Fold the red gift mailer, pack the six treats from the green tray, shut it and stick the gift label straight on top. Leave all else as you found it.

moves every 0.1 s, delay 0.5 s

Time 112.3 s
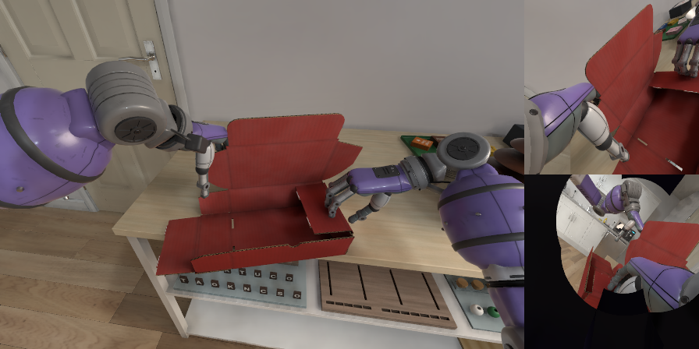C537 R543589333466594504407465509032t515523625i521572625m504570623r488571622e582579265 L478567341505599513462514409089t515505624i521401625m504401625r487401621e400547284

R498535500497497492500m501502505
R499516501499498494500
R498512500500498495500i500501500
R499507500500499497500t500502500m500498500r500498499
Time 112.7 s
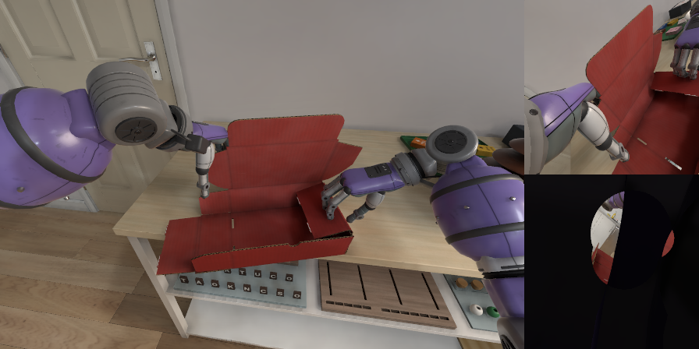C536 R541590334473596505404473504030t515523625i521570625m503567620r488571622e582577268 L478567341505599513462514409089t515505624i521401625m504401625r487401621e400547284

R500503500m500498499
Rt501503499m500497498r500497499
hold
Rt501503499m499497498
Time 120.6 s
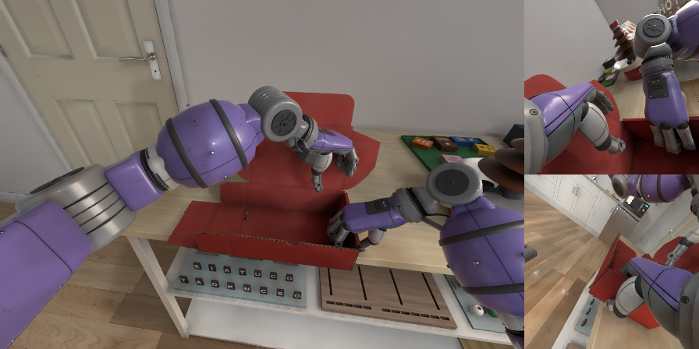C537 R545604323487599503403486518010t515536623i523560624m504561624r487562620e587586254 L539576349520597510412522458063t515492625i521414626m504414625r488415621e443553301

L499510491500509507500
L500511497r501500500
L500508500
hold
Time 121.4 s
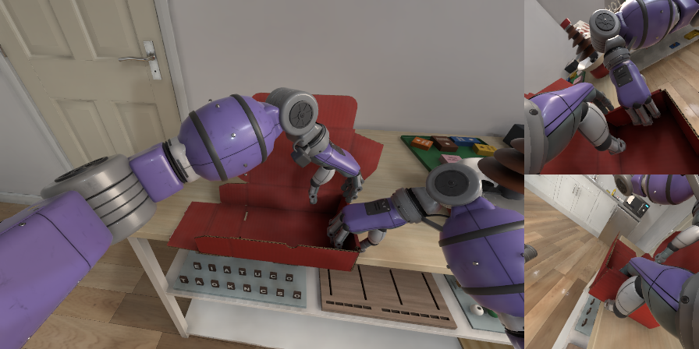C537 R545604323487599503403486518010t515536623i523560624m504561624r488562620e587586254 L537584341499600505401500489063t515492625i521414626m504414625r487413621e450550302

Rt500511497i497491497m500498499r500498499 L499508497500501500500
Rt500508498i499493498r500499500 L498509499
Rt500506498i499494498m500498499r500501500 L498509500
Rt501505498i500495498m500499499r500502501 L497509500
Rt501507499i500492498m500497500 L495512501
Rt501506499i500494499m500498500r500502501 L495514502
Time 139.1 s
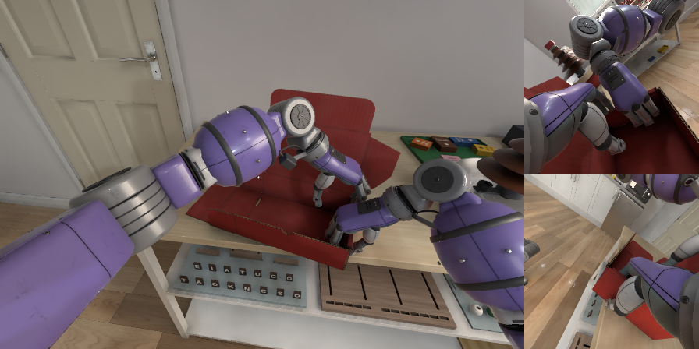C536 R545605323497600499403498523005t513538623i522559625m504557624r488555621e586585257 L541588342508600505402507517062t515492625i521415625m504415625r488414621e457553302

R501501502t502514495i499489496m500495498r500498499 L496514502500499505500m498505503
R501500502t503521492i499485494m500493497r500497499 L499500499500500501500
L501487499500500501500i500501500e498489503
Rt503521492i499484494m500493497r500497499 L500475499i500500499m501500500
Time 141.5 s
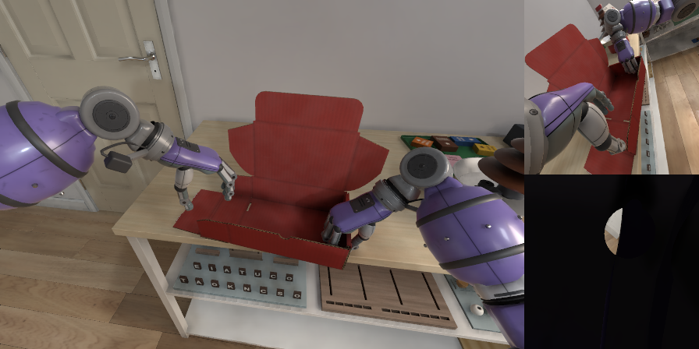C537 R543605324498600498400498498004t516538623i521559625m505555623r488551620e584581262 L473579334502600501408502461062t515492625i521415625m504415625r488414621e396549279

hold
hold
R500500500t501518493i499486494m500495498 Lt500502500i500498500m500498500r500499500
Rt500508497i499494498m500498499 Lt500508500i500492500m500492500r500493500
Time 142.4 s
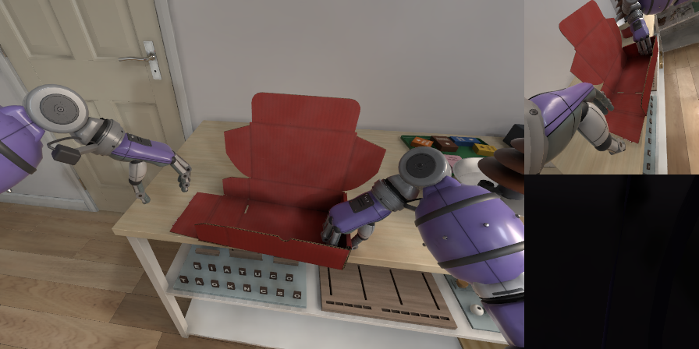C537 R542605324498600498400498497004t516538623i521559625m505555623r488551620e583581262 L448580341500600500414500449062t515492625i521415625m504415625r488414621e388546270

R501467500501514505500t500488500i500511500m500511501r500512501
R501463499502517506500t500484500i500515500m500517501r500517501 Lm500499500
R499465500501516505500t499482500i500517500m500518501r500519501
R487477507499510502500t499482501i500517500m500519501r500521501
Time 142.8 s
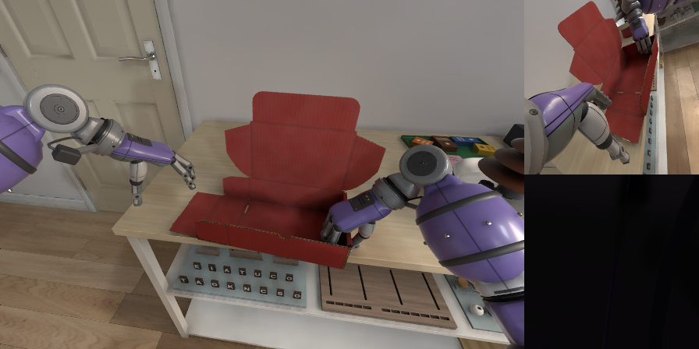C537 R542603323498600498400498496008t516536624i521561625m505557623r488552620e584580263 L448580341500600500414500449096t515509624i521396625m504397626r488397622e388546270

R475488514497506499500t500484501i500514500m500516501r500516501
R468494517496504498500r500514500
R466496516496503498500
R461503510495502499500
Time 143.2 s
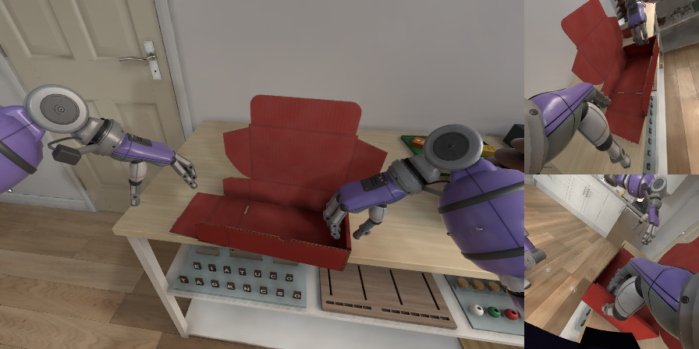C537 R542589324492600501401492514030t516525624i521572625m505568624r487565621e589577262 L448580341500600500414500449096t515512623i521394624m504394626r488393622e388546270

R455511504493501500500
R453515502492500501500
R454516501493500501500e474501510 L501502504
R472520497496500501500e488506501 L504508521498497500500
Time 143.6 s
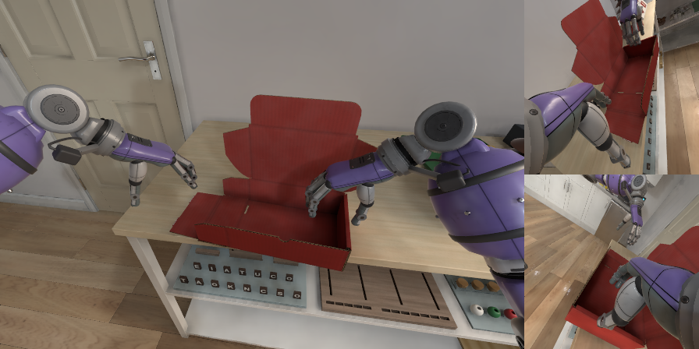C537 R533583328492600498403493525070t515505625i521590625m505589626r487587622e584574268 L448580341500600500414500449096t515512623i521394624m504394626r488393622e388546270

R490525493e499513492 L507514540495493501500
R498528493 L508518548494492502500
R499526492 L509520546494492502500
R499517488500497500500 L515527529493495502500
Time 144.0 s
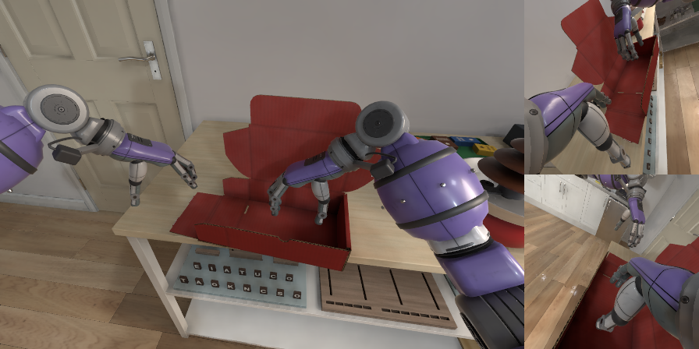C537 R515586331493599488404496527072t515503625i521591625m505590626r487591622e571573275 L448580341500600500414500449096t515512623i521394624m504394626r488393622e388546270

R500506484500494500500 L521530510492498502500
R500500483500493500500 L515521501495499501500
R502500487501494500500
R513503505504500498500 L500500500500500500500
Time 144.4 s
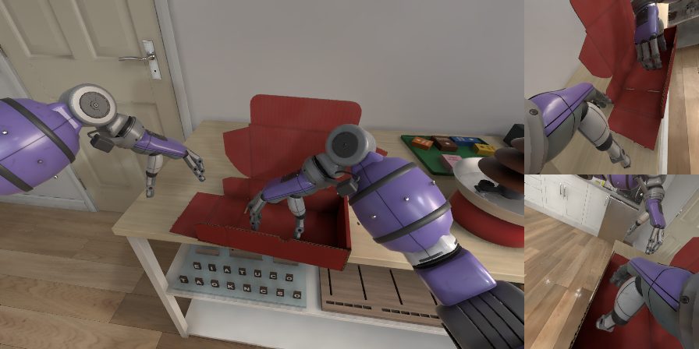C537 R507596328492598484404497527072t515503625i521591625m505590626r487591622e568577274 L450585355499600494418496443096t515512623i521394624m504394626r488393622e398549281

R525506526508506496500
R532507537510508495500 L501500500
R530508535510508495500
R519509521507505497500
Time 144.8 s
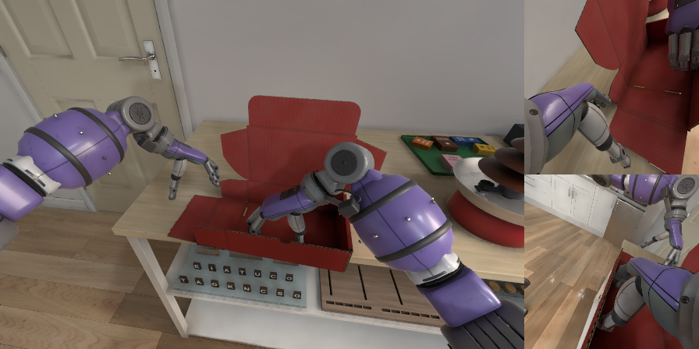C537 R507600322493598484402497521072t515503625i521591625m505590626r487591622e570581270 L457596362498599483421488440096t515512623i521394624m504394626r488393622e410552290

R506510507
R501512501
R500512500m499501500
R500513500t499500500
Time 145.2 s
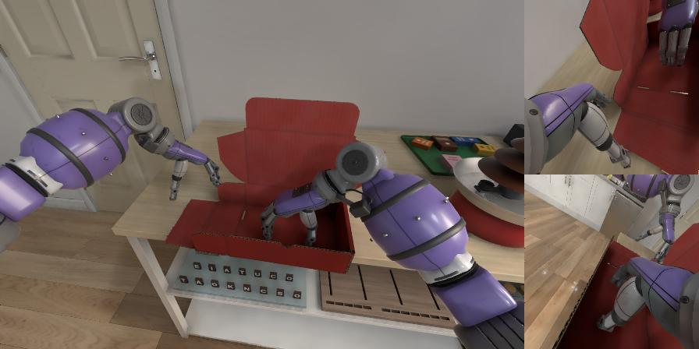C537 R516602331497600494403499525073t515503625i521591625m505590626r487591622e573579270 L457596362498599483421488440096t515512623i521394624m504394626r488393622e410552290

R501513500t499501500
Rm499503501
Rt499502500m499504501
Ri499500500
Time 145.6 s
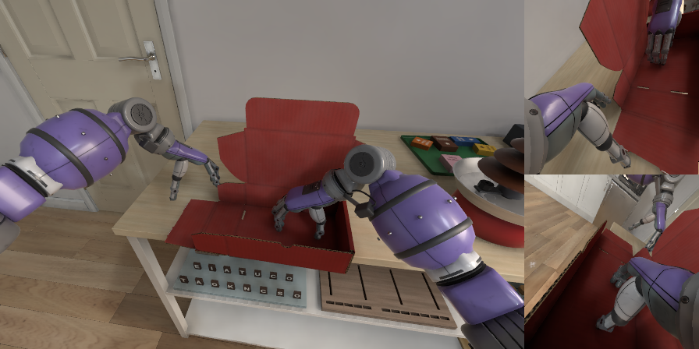C537 R521605337499600500404499529072t516503625i521591625m505590625r487591622e575579270 L457596362498599483421488440096t515512623i521394624m504394626r488393622e410552290

Rm498504501
Rt498503500m498505501 L500501502
Ri499499500 L501501503
hold
Rm498506502
Rt498504501
hold
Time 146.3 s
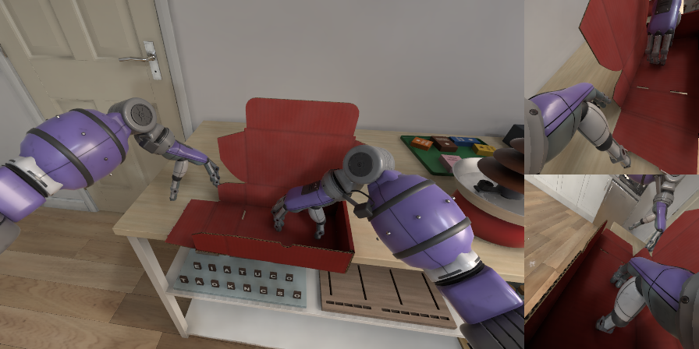C537 R520605337500600501404499529073t516502624i521591625m504589625r487591622e574579270 L457596362498599483421488440096t515512623i521394624m504394626r488393622e410552290

Rm498507502
Ri501500500 Le503507499
Le507514499
Rt498504500m498507502 Le509516500
Rm498508502 Le510516500
Le511516500
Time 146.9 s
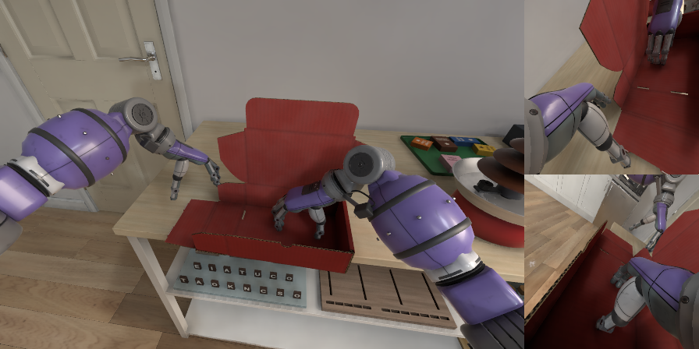C537 R520605337500600501404499529073t515502624i520590625m504589625r487591622e575579270 L457596363498599483421488440096t515512623i521394624m504394626r488393622e411552291

Le511514500
Rm498508501
Rt498504500m498509501
hold
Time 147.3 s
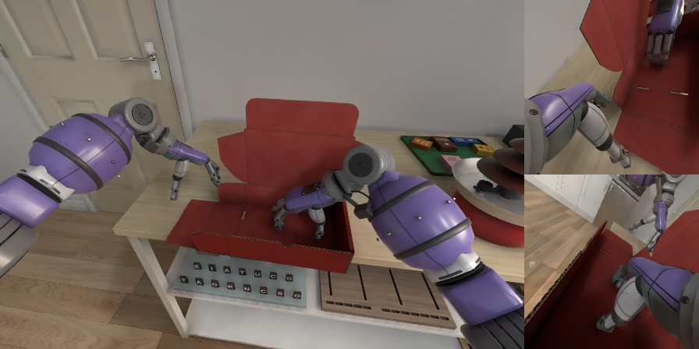C537 R521605337499600501404499529072t515502624i521590625m504589625r487591622e575579270 L457596363498599483421488440096t515512623i521394624m504394626r488393622e413557291

hold
Rm498509501 L512506505500502500500
L522510506500504500500
L518508494499504501500
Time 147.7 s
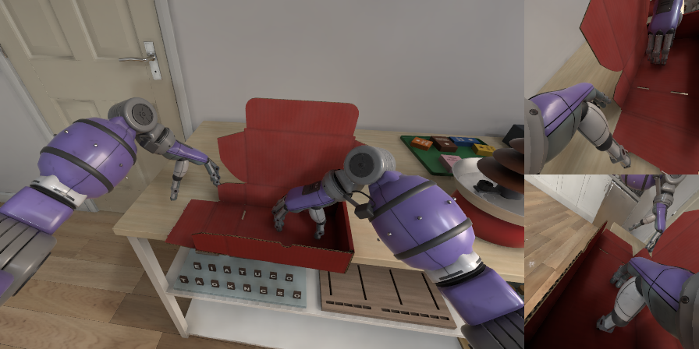C537 R521605337499600501404499529072t515503624i521590625m504590625r487591622e575579270 L457596363498599483421488440096t515512623i521394624m504394626r488393622e417562290

Rm498509501 L505503480
Rm498509501 L498501472500500500500
R500513500 L498501470
Rt497504500 L504502472501500499500
Rt497504501 L510503474503501499500
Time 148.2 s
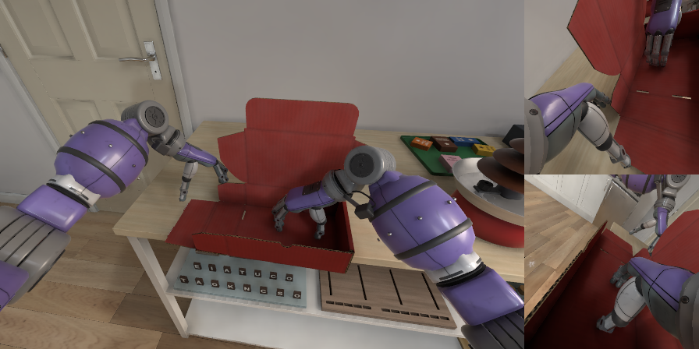C537 R521605337499600501404499529073t515503624i521590625m504591625r487591622e575579270 L463598363497599483419488443096t515512623i521394624m504394626r488393622e420563292

L517504478505501499500
L524505483506500499500i501501500
L530508487507496499500
Rt497504500 L535509491509491498500i501499500
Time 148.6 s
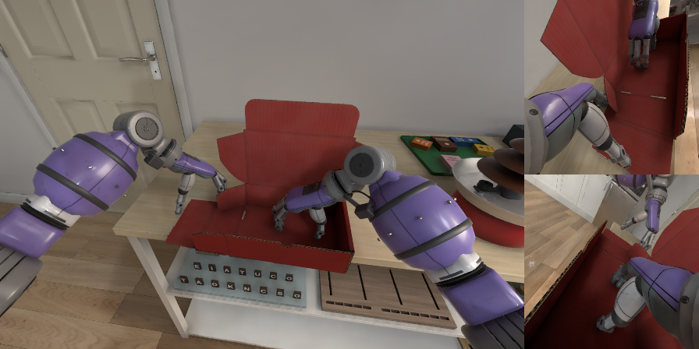C537 R521605337499600501404499529073t516503624i521590625m504591625r487591622e575579270 L463598352496599484419488443096t515512623i521394624m504394626r488393622e413568285

L540509500506487498500
Rm499508502 L541508508502487499500
L527505508500492500500
Rm499507502 L510502505
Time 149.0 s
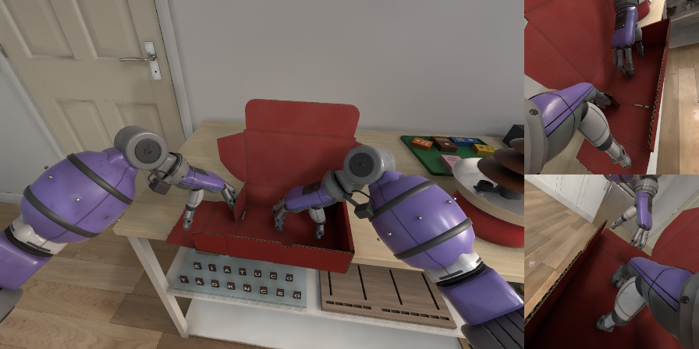C537 R521605337500600501404499530073t515503625i521590625m504591625r487591622e575579270 L472599342498600493419494441096t515512623i520397625m504394626r488393622e408572279

Rt496503500 L501501503500499500500
Rm499507501 L497501501500501500500r499497499
L481500497500507500500
L464499494500513500500r499497499
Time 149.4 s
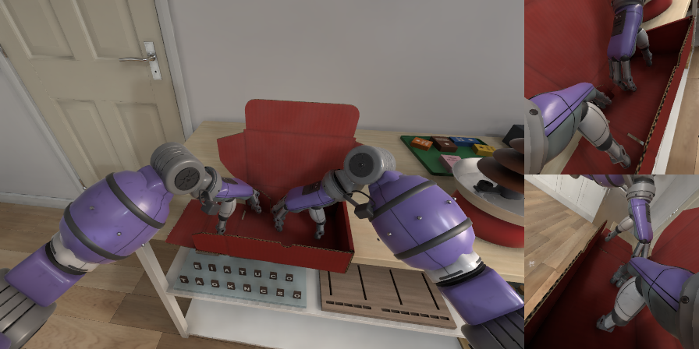C537 R521605337500600501405499530073t515503625i521590625m504592625r487591622e575579270 L486602342500600500430500429096t515512623i521396625m503395626r488393622e416579279

R500513500499500499500 L458499498500514500500
L459498503499512500500r500501500
Rm500507501 L460496504499507500500
L461495502
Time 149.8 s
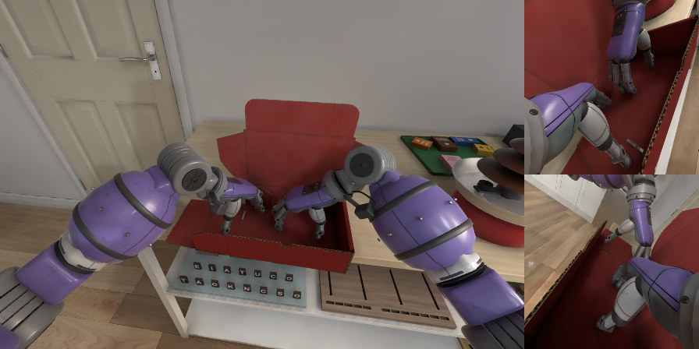C537 R521605337499600501405499530073t515503625i521590625m504591626r487591622e575579270 L488603342500600500430500428096t515512623i521395625m504394626r488394622e418579280

L466498499499502500500
Rm499506501 L472501498499504500500
L484501499
hold
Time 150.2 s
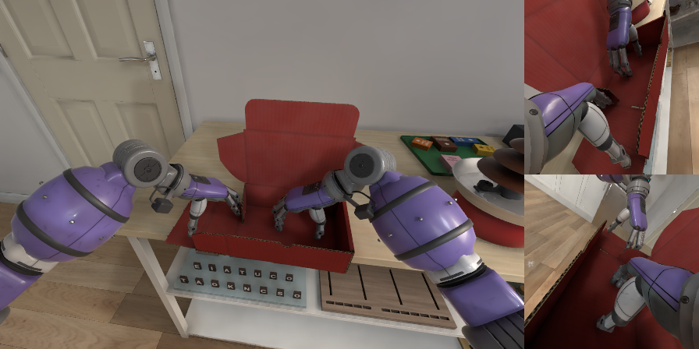C537 R521605337499600501405499530073t515503625i521590625m504591626r487591622e575579270 L470601341500600500418500442096t515512623i521395625m504394626r487393621e406575275

hold
hold
L489502499500503500500
Rt496504499 L479503496500505500500
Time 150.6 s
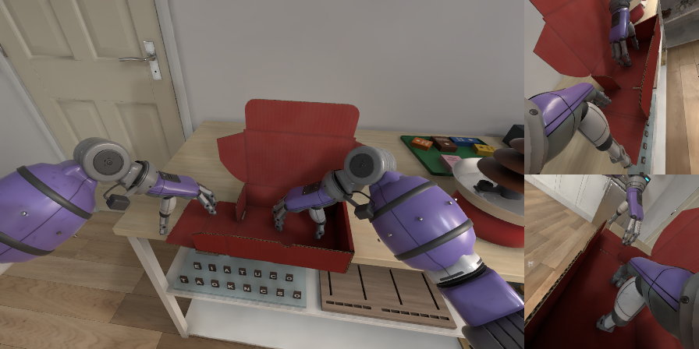C537 R521605337499600501405499530073t515503625i521590625m504591625r487591622e575579270 L457600340500600500416500446096t515512623i521395625m504394626r487393621e398571270

L477502487500505500500
L482502479500505501500
Rt496504500m499505501 L484502475500505501500
R500513500 L485503473499505500500
L491504471501505499500
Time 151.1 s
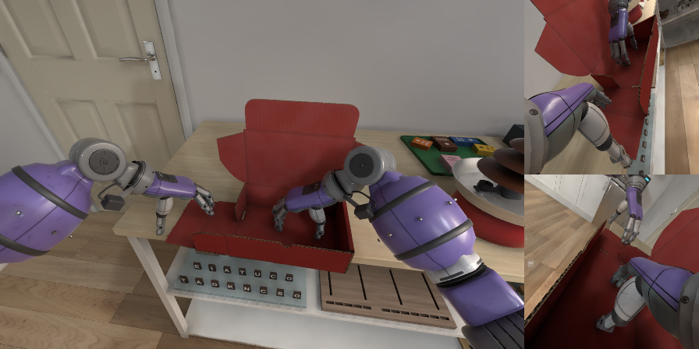C537 R521605337499600501405499530073t515503625i521590625m504591625r487591622e575579270 L455600339500600500415500447096t515512623i521395625m504394626r487393621e396570268

Rt496504501 L497504468503504498500
L500504467503504498500
L503504469503504499500
L516504477502503499500
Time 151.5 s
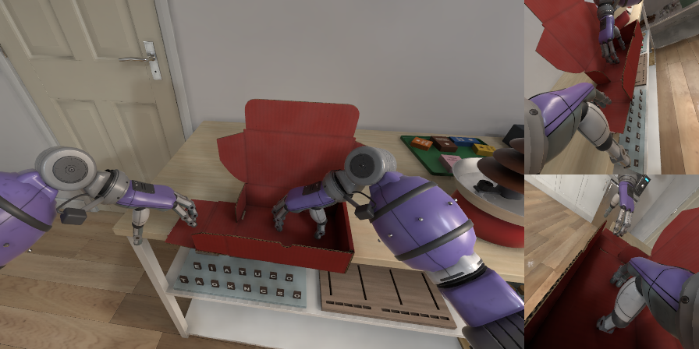C537 R521605337499600501405499530073t515503624i521590625m504592625r487591622e575579270 L447601333499600501412500453096t515512623i521395625m504394626r487393621e388566260

Rm500505501 L528503488
L533502493
L533502497
L523501516
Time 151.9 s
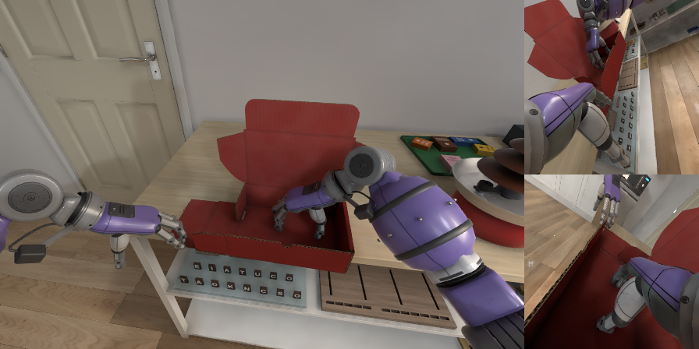C537 R521605337499600501405499530073t515502624i521590625m504591625r487591622e575579270 L444602319501600504409503459096t515512623i521395625m504394626r487393621e379557247

L512500536
L508499544
Rm500504502 L509498541499500500500
L515498533498500501500r500499500
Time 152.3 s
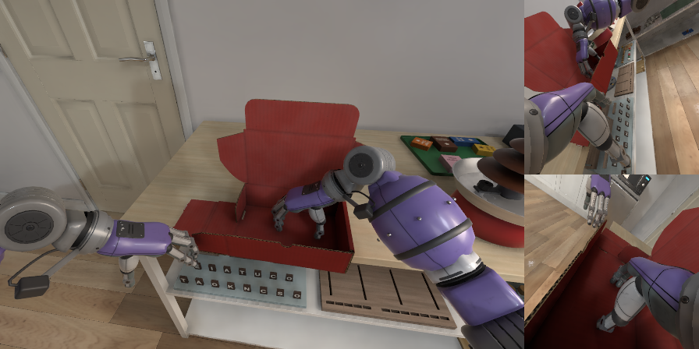C537 R521605337500600501405499530073t515503624i521590625m504591625r487591622e575579270 L452603310503600507407505462096t515512623i521395625m504394626r487393621e379558246

L522498524497500502500
Rt495505500 L527500512497500502500
Rm499504501 L529501501497500502500m500499499
L528504485498500501500i500497499
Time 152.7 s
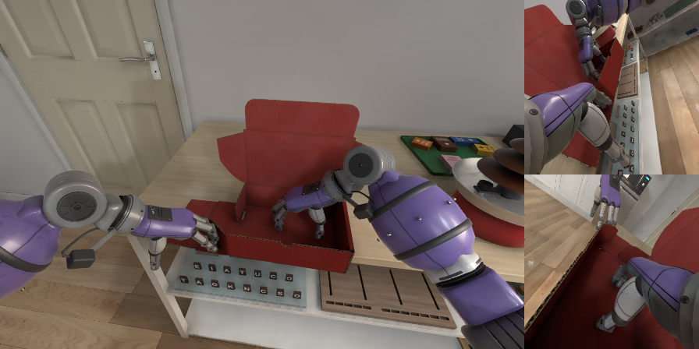C537 R521605337500600501405500530073t515503625i521590625m504591625r487591622e575579270 L461603319503600506407505463096t515512623i521395625m504394626r488394622e389570257

L523505475
L513505481i500497499
L505502493
L501501500499500500500
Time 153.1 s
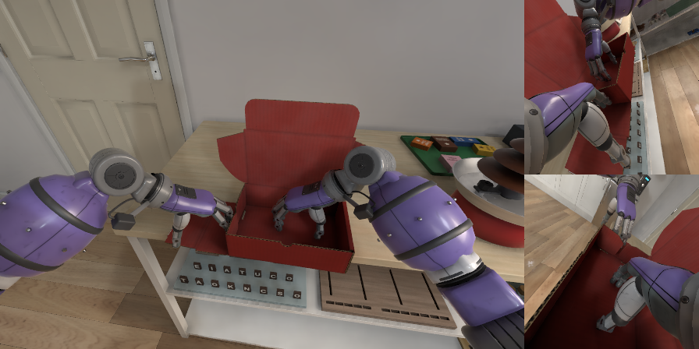C537 R521605337499600501405499530073t515502625i521590625m504591625r487591622e575579270 L469602331501600502407501463096t515512623i521397625m504394626r488393621e400574270

Li501499500
Li501500500
Lt500498501m500502501r500501500
Rt496505499 L494501510t500489501i500506501m500507500r500506500
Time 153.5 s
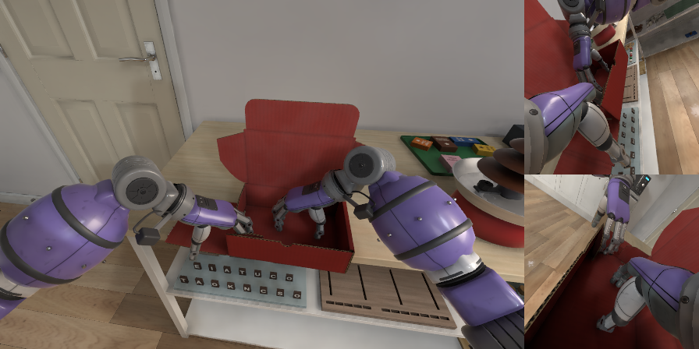C537 R521605337500600501405499530073t515503625i521590625m504591625r487591622e575579270 L478603323500600500407500463096t515512623i521394624m504393625r488393622e403577270

L486500522t500483501i500511501m500513500r500512500
Rm500503502 L478498525t500488501i500512501m500512500r500512500
L473497518t500493500i500508499m500513500r500512500
L466495510i500508499m500512500r500512500
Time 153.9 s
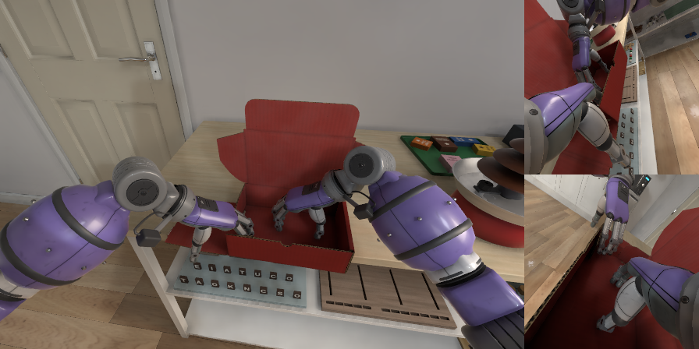C537 R521605337500600501405499530073t515503625i521590625m504591625r487591622e575579270 L479603323500600500407500462096t515512623i521393624m504393625r488393622e403577270

L460493505t500499498i500510500m500512500r500512500
Rt496505500 L474485502501497499500t500493500i500512500m500512500r500512500
Rt496505501m499502502 L497477501501493497500t500488500i500512500m500512500r500512500
R500513499498499499500 L513472501502491497500t500489500i500512500m500507500r500510500
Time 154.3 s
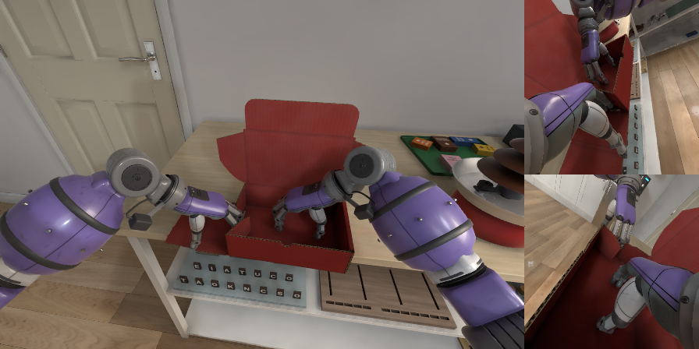C537 R521605337499600501405499530073t515503624i521590625m504592625r487591622e575579270 L474602329500600499407500463078t515498626i521406626m504405625r488404622e403575271

R500513499498498499500m499503501 L517470501502490497500t500490500i500505500m500505500r500505500
R500513498498496499500 L518470501502490496500t500490500i500505500m500503500r500503500
R500513498499496499500m500503501 L518471501502490495500t500497500
R500513497499496499500m501503501 L524477505502489496500
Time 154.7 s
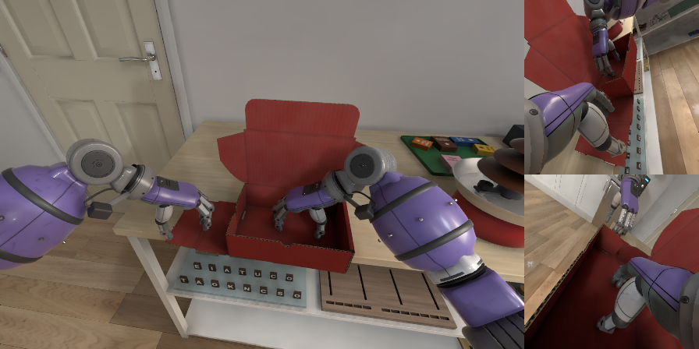C537 R521605337499600502405499530073t515503624i521590625m504591625r487591622e575580270 L460598331501600501408501461061t515495624i521418626m504420625r488419622e396570267

R500513497498496499500m502503501 L534486510502486496500t500499500
R500513497498496500500 L541492514503485496500t501493499i500503499m500501500
L542494514503485497500t500497500i501500500m500500501
Rt495503500m503502501 L535495519503488497500t500496500i500502500m500501500
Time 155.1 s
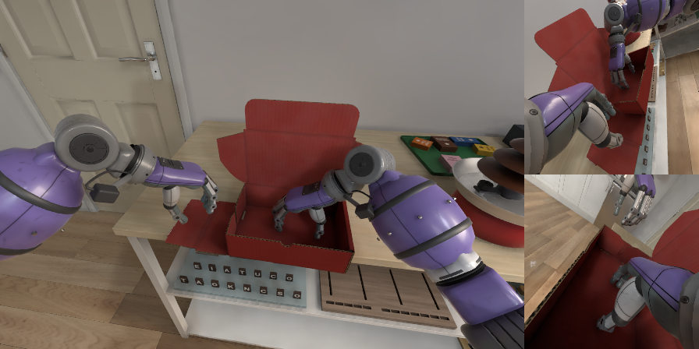C537 R521605337499600501404499527072t515503624i521590625m502591625r487591622e575579270 L467583331506600505416508447035t515479625i521429626m504429625r488429622e396568270

L522498528503492498500t500501500i500498500m500499500
Rm503501501 L513500533502495498500i500499500
Rt496503500m503501501 L510500534502496499500
Rt496503500 L502501518
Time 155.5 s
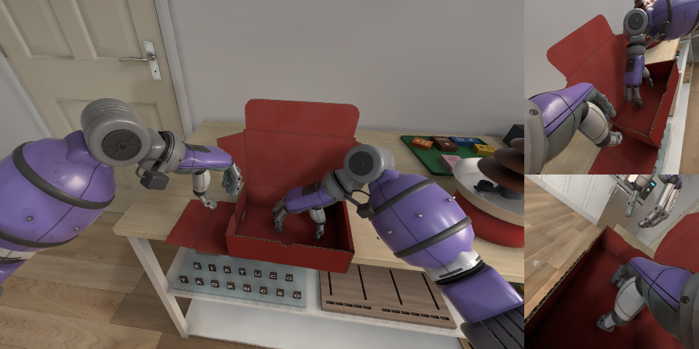C537 R521605337500600501403499524072t515504625i521590625m502592625r487591622e575579270 L480577335510599509427514433032t515478624i521431625m504430625r488429622e405570277

Rm502500501 L489502491500500501500m500501500
L478502475498502501500
Rt496502500 L476502470497503502500
Rm502499501 L477503469497504502500
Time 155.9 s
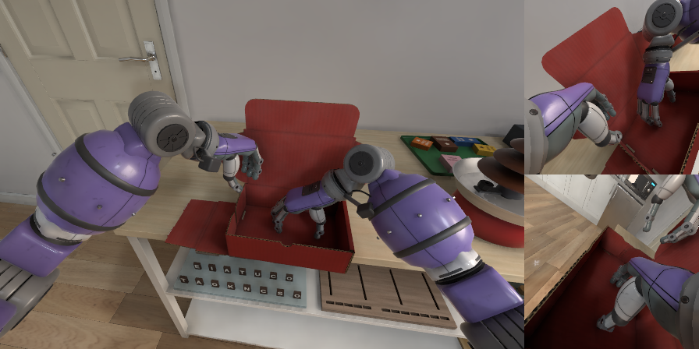C537 R521605336500600501403499524073t515504625i521590625m504592625r487591622e575579270 L492576347512598514438519424031t515476624i521430625m504430625r488430622e417571285

Rm501499501 L477503469497504502500
L474508472497503502500
L469518474498503502500
L465525475498503501500
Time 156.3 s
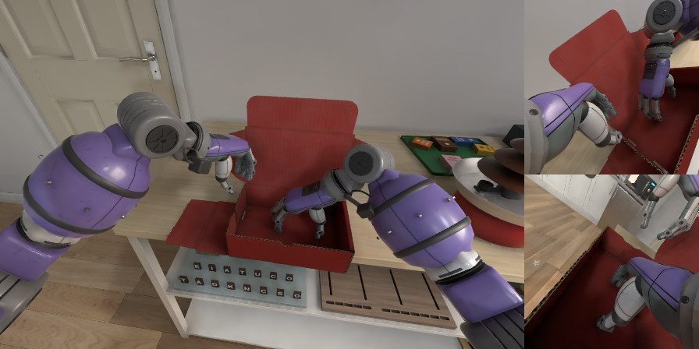C537 R521605336500600501403499524073t515503625i521590625m504592625r487591622e575579270 L486576343511598514438518424031t515476624i521430625m504430625r488430622e414571284

Rm501499501 L465525476
Rt497502500m501498501 L465525476498502501500
L466525477498503501500
L471522481499502501500e471459463
